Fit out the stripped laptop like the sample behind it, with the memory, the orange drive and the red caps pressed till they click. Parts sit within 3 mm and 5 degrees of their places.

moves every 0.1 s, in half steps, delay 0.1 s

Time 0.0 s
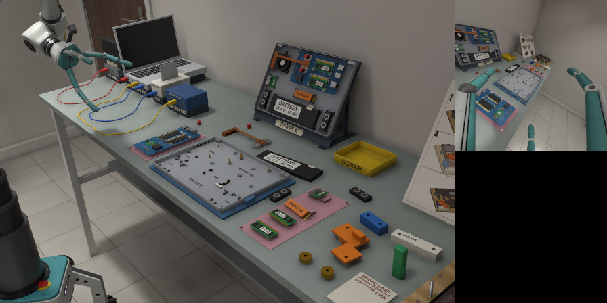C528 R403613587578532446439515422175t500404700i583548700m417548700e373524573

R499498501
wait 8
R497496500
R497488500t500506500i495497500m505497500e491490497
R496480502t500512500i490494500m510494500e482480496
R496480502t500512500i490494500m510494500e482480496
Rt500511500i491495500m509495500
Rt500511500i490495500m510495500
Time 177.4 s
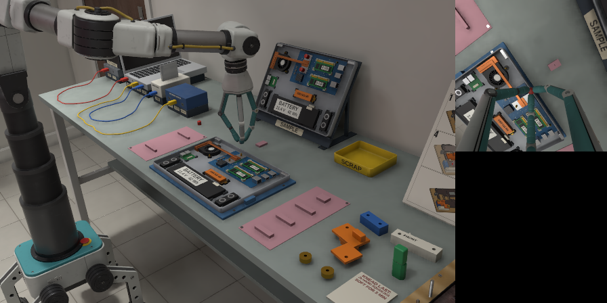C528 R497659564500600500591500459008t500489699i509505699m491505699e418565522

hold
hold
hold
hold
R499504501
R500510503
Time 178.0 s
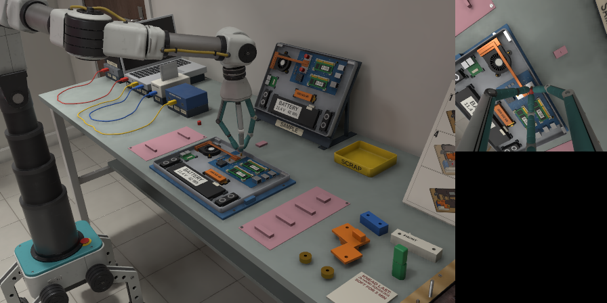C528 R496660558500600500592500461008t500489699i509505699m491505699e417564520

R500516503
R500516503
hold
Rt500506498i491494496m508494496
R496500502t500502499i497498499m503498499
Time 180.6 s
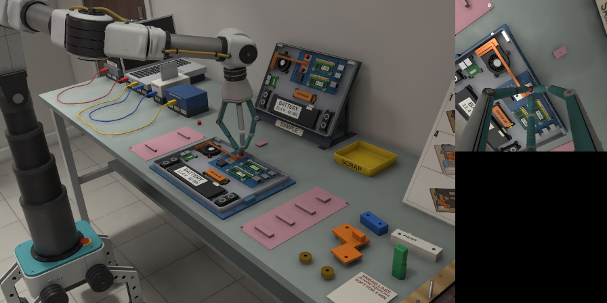C528 R497660559500600500592500461013t500486699i511506699m490506699e418565521

Rt500502500i497499500m503499500
Rt500506498i493496498m507496498
Rt500501500i499499500m501499500
R499496501t500504499i495497498m505497498
Rt500496502i503502502m497502502
R497496503t500501500i497499500m503498500
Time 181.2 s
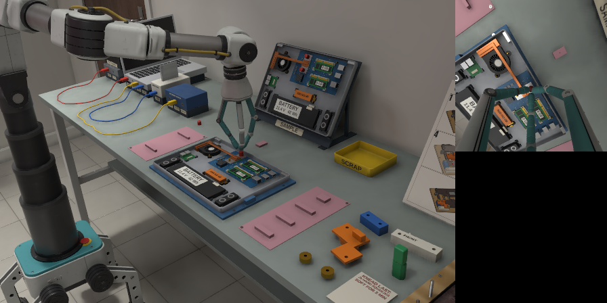C528 R497660559500600500592500461005t500489699i507504698m493504698e418565521

Rt500499501i503502502m497502502
R496496502t500503499i498499499m502499499
Rt500506498i494496497m506496497
Rt500503501i497498501m503498501
hold
Rt500502501i498499501m502499501
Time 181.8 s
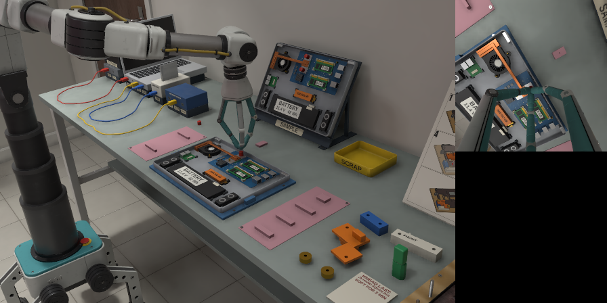C528 R497659559500600500592500461001t500492699i506503699m495502699e418565521

Rt500506500i496498500m503499500
Rt500505498i493497497m507497497
Rt500505498i493496497m508496497
Rt500506498i492495497m509495497
R497506503t500506498
R497516503
R496526502
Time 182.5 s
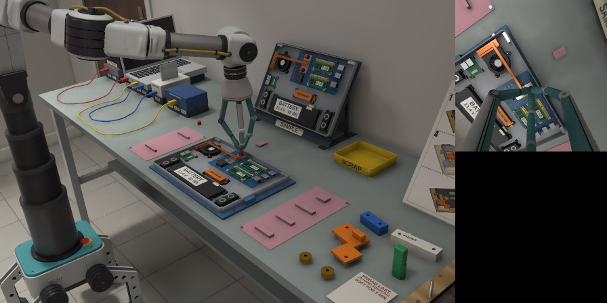C528 R497660559500600500592500461000t500494700i505503700m495503700e418565521

R497528500
R496526502
Rt500505498m507496498
Rt500509497i488494495m511494497
hold
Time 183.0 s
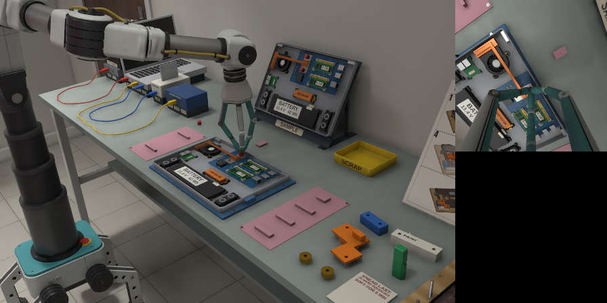C528 R497661559501600500592499461000t500494700i505502700m496502698e418565522

hold
R494496503500500500500
R492474509498500496500
R479462527490498476500
R463454550481494454500
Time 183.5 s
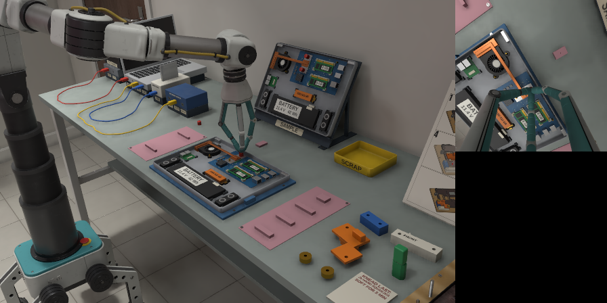C528 R497661559501600500592499461000t500495699i505503700m496503700e418565521

R446454573470492433500t500507498i490494496m510494496
R434462592463490417500t500502498i495497497m504497497
R427470613461488410500t500497500i502501499m498501499
R422478633466486409500t500494500i505503499m495503500
R420480647477484420500t500496500i504502500e559550568
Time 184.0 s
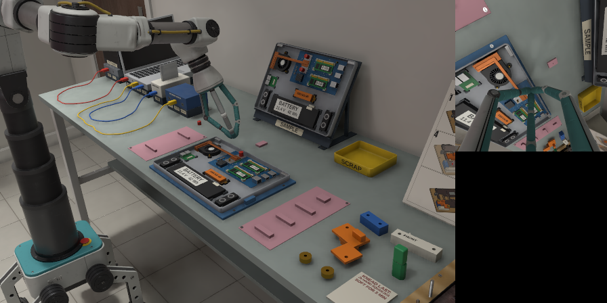C528 R490654571541589481584455470000t500493699i505503700m495503699e412561515

R420484656490482441500t500495500i505503500m495503500e565560582
R423490656502482474500t500496500i504502500m496502500e561548581
R425500650512482511500t500496500i504502500m496502500
R434510639514484546500t500497500i503502500m496502500
R443516628517486575500t500498500
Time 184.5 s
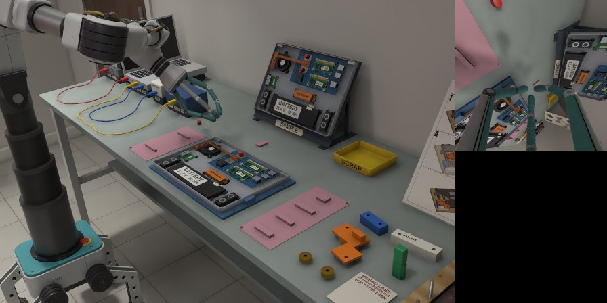C528 R477651599569569481567428483015t500485699i512507699m488507700e424570529

R453518618517488592500t500498500i502502500m498502500
R463520608519488601500t500498500m499501500
R469522593520490594500i502501500m499501500
R477526573519492576500i501500500
R484524551515494551500
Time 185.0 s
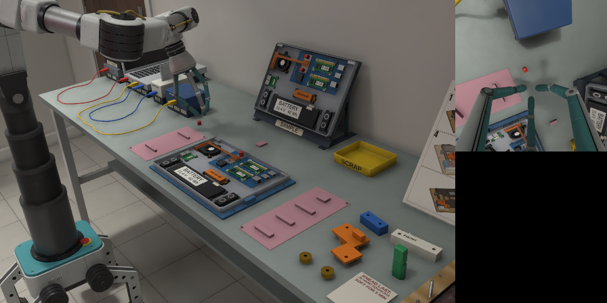C528 R466658623522597494596477485023t500482699i515509700m485509700e431573541

R489516529
hold
R496500504502500504500
hold
hold
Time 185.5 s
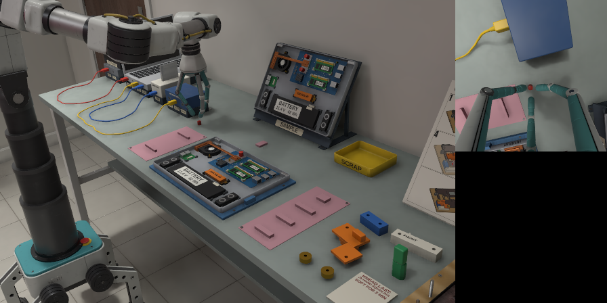C528 R463661630500600501599500487024t500482699i516509700m484509700e433576546

R497498500
R496506499499500499500
R496522499
R494534497
R496540499499500499500
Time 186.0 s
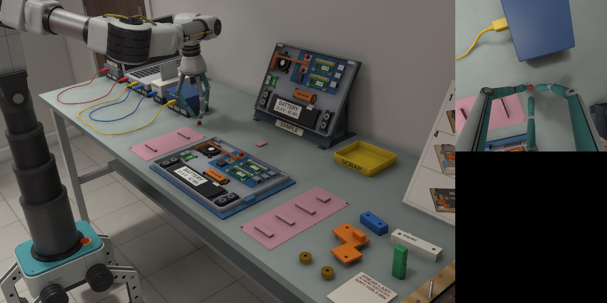C528 R463663629500600500599500487024t500482699i516509700m484509700e433577546

R496532499
hold
hold
hold
R496500502t500505500i496498500m505497500
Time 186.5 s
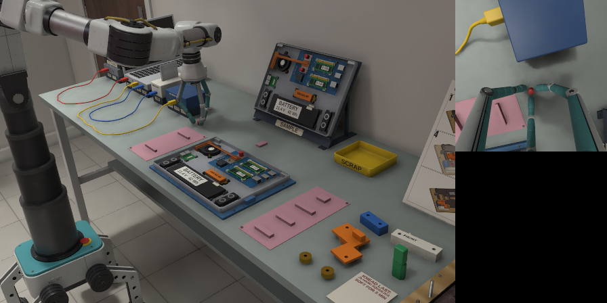C528 R462668629500600500599500487024t500482699i516509700m484509700e433579547

hold
Rt500505500i496498500
Rt500505500i496497500m505497500
Rt500505500i496497500
R497496500t500501500i495497500m501499500
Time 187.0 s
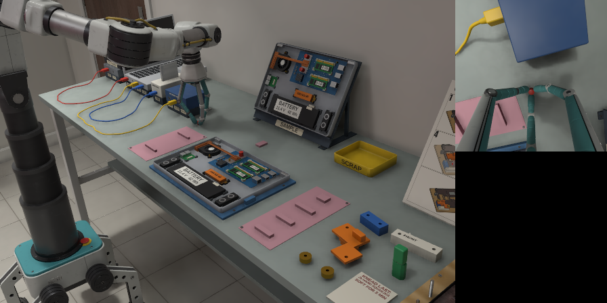C528 R462669629500600500599499487011t500489700i511506700m490506700e433579547

Rt500503499i495497498m505497498
Rt500508497i490495495m511494495
Rt500510496i488494494m514493494
hold
Rm512493495
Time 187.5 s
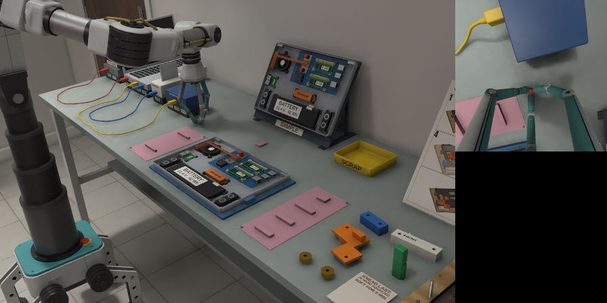C528 R462669629500600500599500487008t500490699i510506699m491505699e433579547

Ri488493495
hold
hold
R497476500
R498456496500502500500
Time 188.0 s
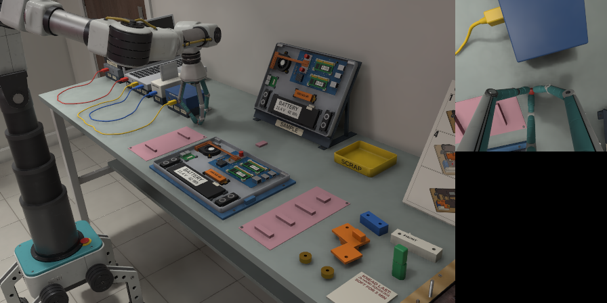C528 R462668629500600500599500487008t500491699i510506699m491505699e433578547

R508438474500514500500
R519436443500528500500
R531446407500546500500
R537462380500558500500
R544474365500566500500
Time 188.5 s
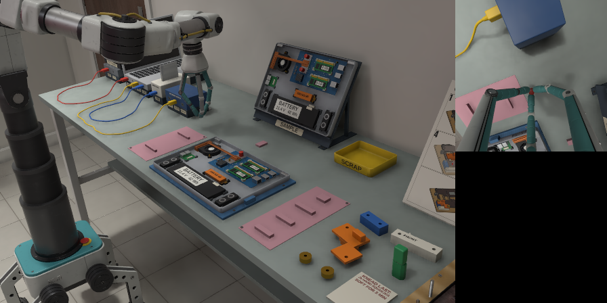C528 R466658618500600500594500467008t500490699i510506699m491505699e429573537

R545480358499570501500
R548484358499570499500
R545488358499570499500
R544494359499570499500
R544498362499570499500
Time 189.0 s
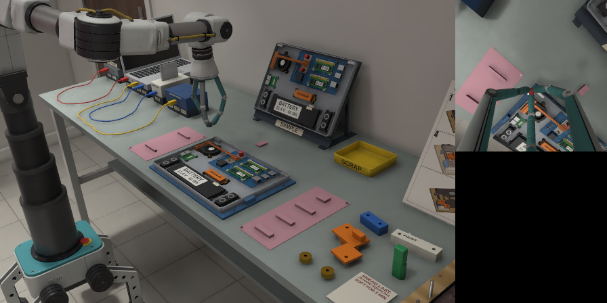C528 R475656590500600500569500428008t500490699i510506699m491505699e419566523

R545502363499568499500
R544506368499566499500
R543510369499564499500
R538514376499560499500
R533514393499552499500
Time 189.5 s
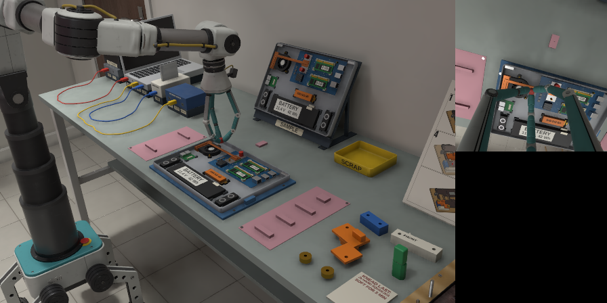C528 R483657566499600499535499406008t500490699i510506699m491505699e413563516

R526512415499542499500m513493494
R516506446
R507502473499514499500
hold
hold
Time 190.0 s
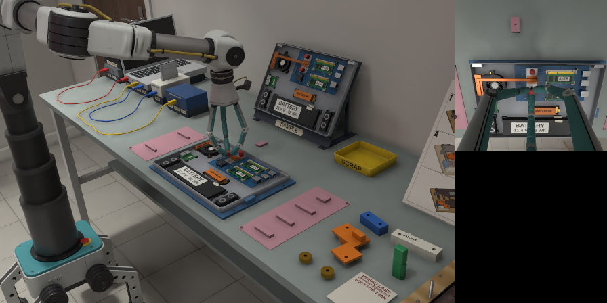C528 R488660553499600499513499401008t500490699i510506699m491505699e411561514

R497496500
hold
R497498500
R499504501501500499500
R500510503
R500516503
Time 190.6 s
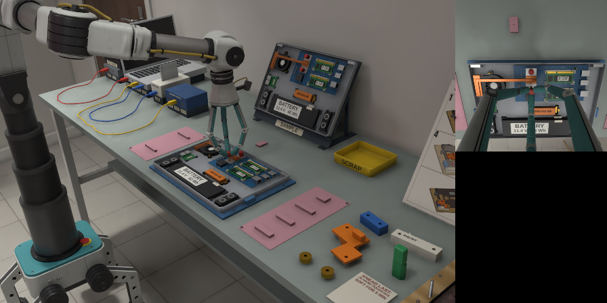C528 R488661552500600499513499401008t500490699i510506699m491505699e411561514

R499516501
hold
Rt500506498i491495496m509495496
Rt500502499i497498499m503498499
Rt500499500i501500500m499500500
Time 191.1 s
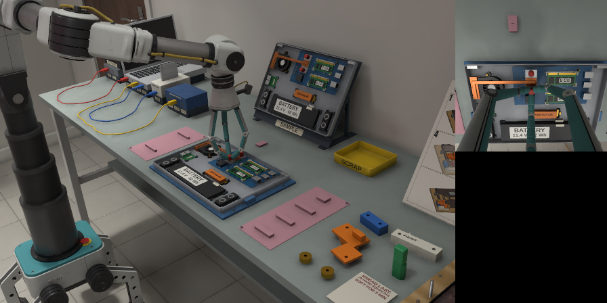C528 R488663553500600499513499401008t500490699i510506699m491505699e411562515

Rt500499500i501501500m499501500
Rt500498500i502501500m499501500
Rt500498500i502501500m498501500
Rt500495500i504503500m495503500
Rt500495500i504502500
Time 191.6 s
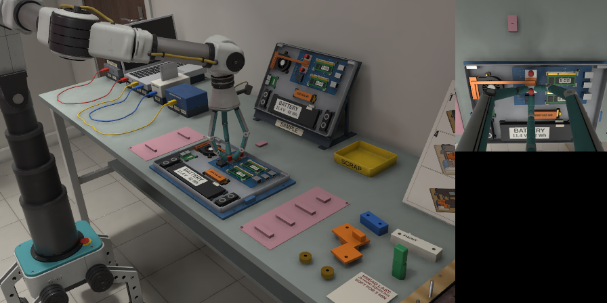C528 R488663552500600499513499401015t500487699i513507699m488507699e411562515

Rt500496500
hold
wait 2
R497486500t500501500i497498499m503498499
R497476500t500505499i492496498m507496498
R499474501t500504500i497498500m503498500
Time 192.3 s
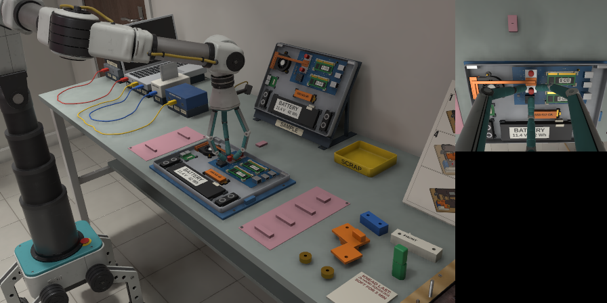C528 R488662552500600499513499401021t500483699i515508699m486508699e411562515

R499480501501502501500t500502500i497499500m502499500
R499486501t500499501i501501501m499501501
Rt500503501i497498501m503498501
R497494500501500499500
Rt500505500i496498500m504498500
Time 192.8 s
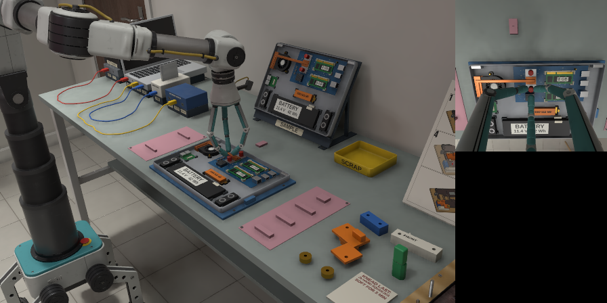C528 R489660553499600500512500401009t500488700i509505700m491505700e411561514

R497496500t500506500i495497500m504497500
R497498500t500506500i495497500m504497500
R496506502t500505500i496497500m504498500
R496516502t500503499i497498499m503499499
R496526502t500506498i493496497m507496497
